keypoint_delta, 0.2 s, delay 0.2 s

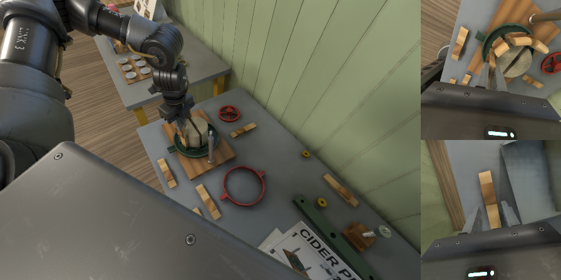R 479 642 -314, -29 94 -19, -53 1 85, 46. L -108 503 414, 0 100 -1, 67 0 74, 11. Base. Camera 683, 0 82 57, 100 0 0

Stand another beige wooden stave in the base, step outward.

R491525493501500501501500501 L500523500493500492508500508 B500500500
